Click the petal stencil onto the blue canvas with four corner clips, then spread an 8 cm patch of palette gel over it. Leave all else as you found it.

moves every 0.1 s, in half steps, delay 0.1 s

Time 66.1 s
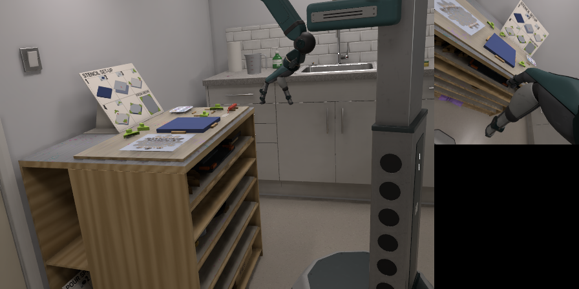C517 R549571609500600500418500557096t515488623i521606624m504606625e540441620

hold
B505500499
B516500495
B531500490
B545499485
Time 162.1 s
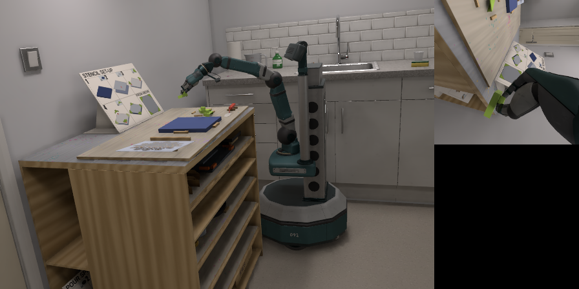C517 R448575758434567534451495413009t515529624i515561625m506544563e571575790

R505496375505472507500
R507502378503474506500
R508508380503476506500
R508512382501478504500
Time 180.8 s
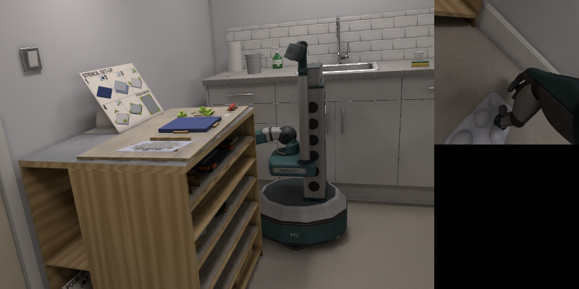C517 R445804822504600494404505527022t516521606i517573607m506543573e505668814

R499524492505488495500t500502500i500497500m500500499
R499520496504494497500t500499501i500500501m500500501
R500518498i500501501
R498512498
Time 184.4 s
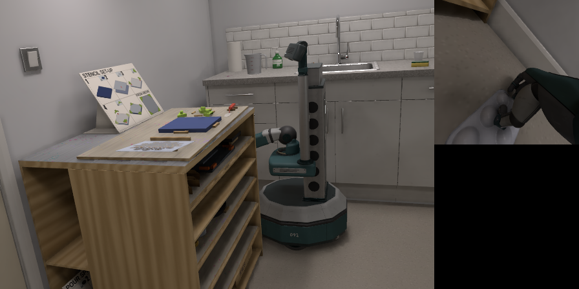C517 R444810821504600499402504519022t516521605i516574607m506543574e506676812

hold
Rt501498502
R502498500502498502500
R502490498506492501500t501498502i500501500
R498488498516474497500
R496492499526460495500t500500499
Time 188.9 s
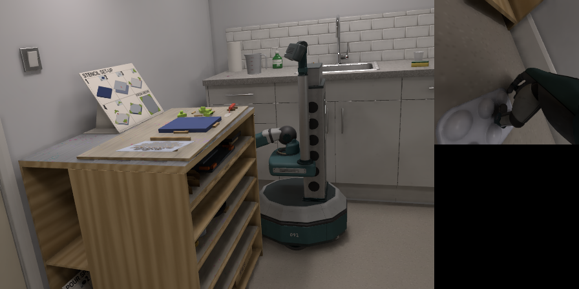C517 R443810821503598522401505488018t517523606i517568607m506545565e506676810

R498494502t500503499i500497500
R500492500
R500492500t500502500i500498500m500500501
R500492500t500502500i500498500
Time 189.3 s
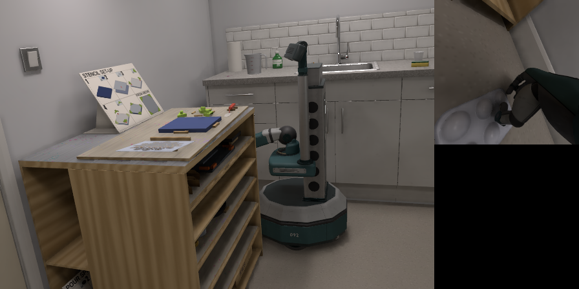C517 R443809821502598522401505488013t517526605i518565607m506545565e505675810

R500494500t500504501i500496501m500499509
R500496500t500504501
Rt501504501i501496501
Rt501503500i501495500
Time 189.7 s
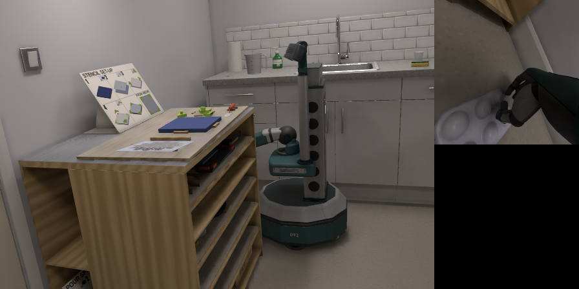C517 R443808821503598522401505488007t517530606i518561608m506543573e505674810

Rt501503500i501495500
Rt500503500i500495500
Rt500503500i500495500
Rt500498500i501495500
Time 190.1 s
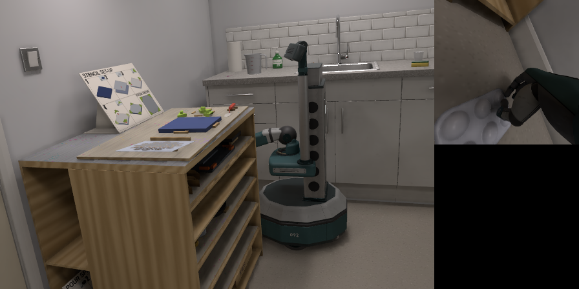C517 R443808821503598522401505488001t518534607i519556608m506544574e505674810

Rt500500499i500499499
Ri500503500
R502488498498502500500t500504500
R503470495498504498500t500501500i500502500
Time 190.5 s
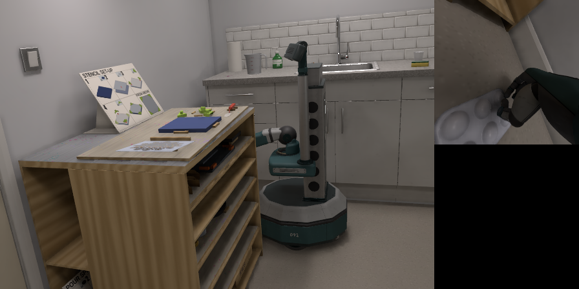C517 R443808821503598521401505488000t518534606i519555608m506544574e505674810

R512462486491512494500i500501500
R523470473480522490500t500498500
R530478466475532486500t499489500i498513500
R533482461475534484500t499490501
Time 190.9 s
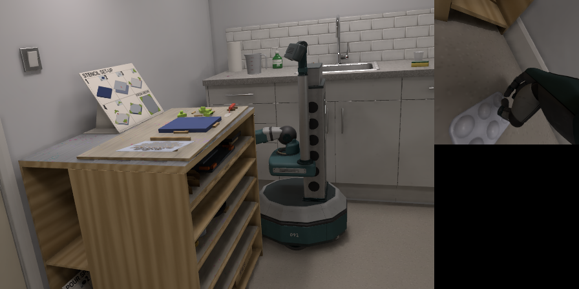C517 R447801816509599511400509499001t518534606i519556608m506544574e504665809

R531482461477534484500t499491500i498512500
R531482461479534484500t499487503i498514501
R523488471483526487500t498489502
R513494483492514491500t499492501
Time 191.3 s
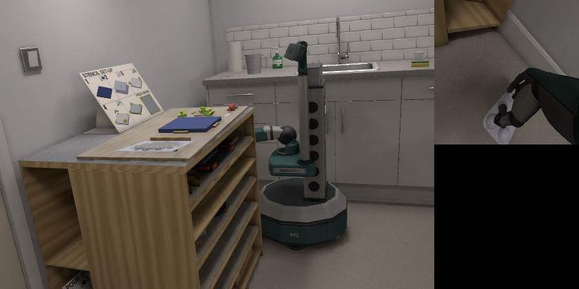C517 R454797808520598491405521521024t516520608i516574609m506544574e503658807

R505498493497504496500
R500498498
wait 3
Rt500499502i499502503
Rt501495508i499508510
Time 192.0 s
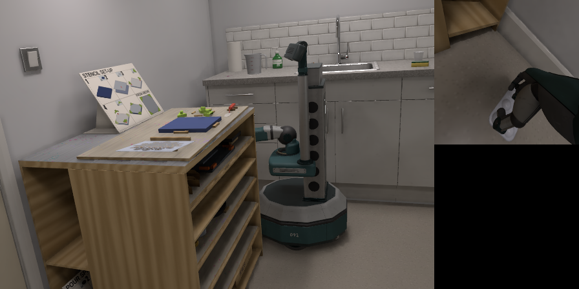C517 R455797806522597488406524524031t516515608i516579609m506544574e503657806

Rt503486514i499517515
Rt498479513i500522511
Rt498480507i501517504
Rt499486501i501508500
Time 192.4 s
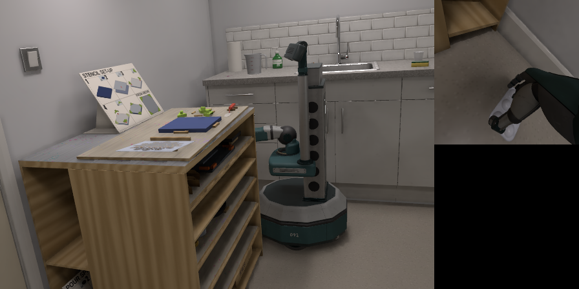C517 R455797806522597488406524524060t516498623i514601624m506544574e503657806

Rt500494500
Rt500497499
hold
hold
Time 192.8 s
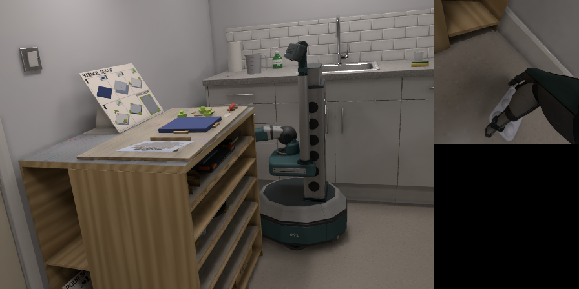C517 R455797806522597488406524524072t515487623i515606624m506544574e503657806

hold
Rt500500501
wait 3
R500518502
R501534504
R504534509
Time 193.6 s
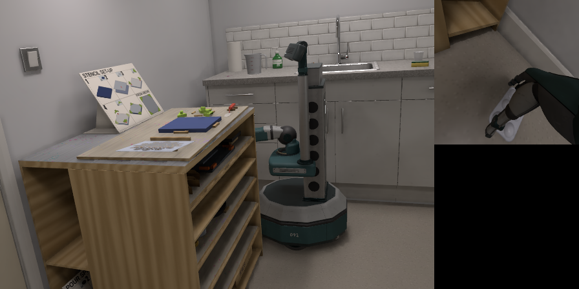C517 R455798807522597488406524524072t515488623i515606624m506544574e503658806

R505522517502500500500
R507512525
R506504529502500500500
R506500531504500499500
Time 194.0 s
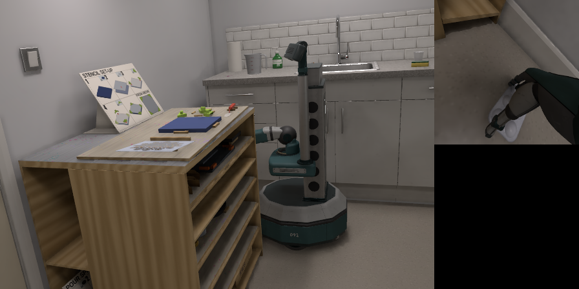C517 R456803810522597489406524524072t515488623i515606624m506544574e504663808

R508500531
R510498531504498499500
R512500530
R514500530504500499500
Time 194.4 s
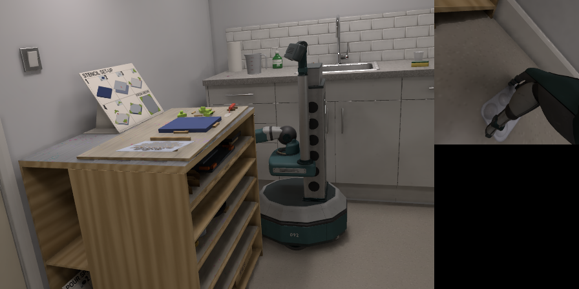C517 R457803816523597491406524524072t515488623i515606624m506544574e504663812

R516500530
R516498530504500499500
R517500527
R519500525504498499500
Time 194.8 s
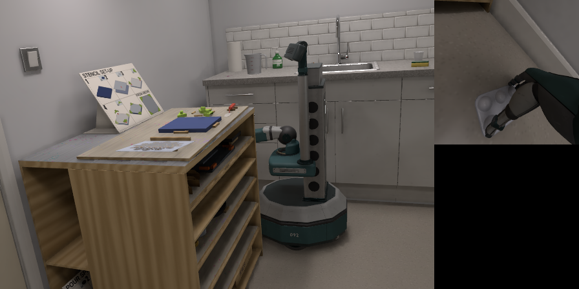C517 R460803822523597493406524524072t515488623i515606624m506544574e505662816

R521500523
R520500521
R520496519502500500500
R514476510502498500500
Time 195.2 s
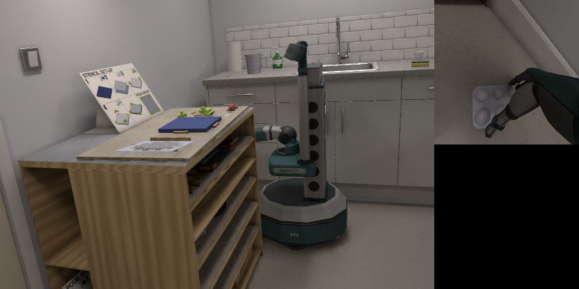C517 R464803827523597495406524524072t515488623i515606624m506544574e506661819

R506458501505492503500
R508460488512478508500
R512476477519464515500
R515492471524456518500
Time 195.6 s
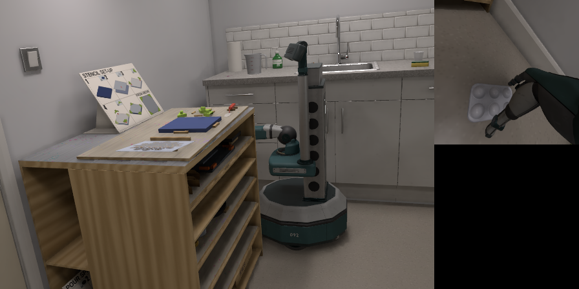C517 R467797827521598501404520518072t515488623i515606624m506544574e506654819

R517500470526456517500
R518504468528456517500
R517506470528458519500
R517506470528460519500
